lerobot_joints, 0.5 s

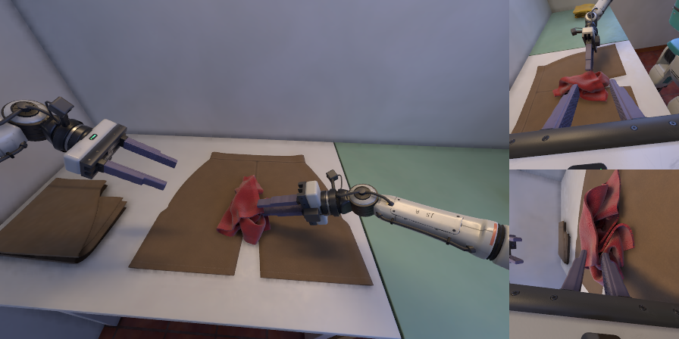R joints 56 44 -85 91 -45 28 8, 483 -7 870, 16 89 -42, -8 -42 -91, 29. L joints 61 68 -62 88 -42 76 -81, 461 228 1027, -1 -86 -50, -100 1 0, 60. Torso joints 389. Base. Head 3 45. Camera 151 4 1361, 71 4 -71, 5 -100 0
{"right_j1.pos": 55.9, "right_j2.pos": 44.0, "right_j3.pos": -85.4, "right_j4.pos": 90.9, "right_j5.pos": -44.5, "right_j6.pos": 28.3, "right_j7.pos": 8.2, "right_grip.pos": 23, "left_j1.pos": 61.1, "left_j2.pos": 67.8, "left_j3.pos": -61.8, "left_j4.pos": 87.7, "left_j5.pos": -41.9, "left_j6.pos": 76.1, "left_j7.pos": -81.1, "left_grip.pos": 47, "t1.pos": 389.3, "forward.pos": 0.0, "left.pos": 0.0, "turn_left.pos": 0.0, "pan.pos": 3.0, "tilt.pos": 45.1}

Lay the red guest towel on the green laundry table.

{"right_j1.pos": 57.7, "right_j2.pos": 42.5, "right_j3.pos": -86.8, "right_j4.pos": 91.0, "right_j5.pos": -45.5, "right_j6.pos": 27.0, "right_j7.pos": 10.7, "right_grip.pos": 20, "left_j1.pos": 61.0, "left_j2.pos": 67.8, "left_j3.pos": -61.8, "left_j4.pos": 87.7, "left_j5.pos": -41.9, "left_j6.pos": 76.1, "left_j7.pos": -81.1, "left_grip.pos": 47, "t1.pos": 389.3, "forward.pos": 0.1, "left.pos": 0.0, "turn_left.pos": 0.0, "pan.pos": 3.0, "tilt.pos": 45.2}
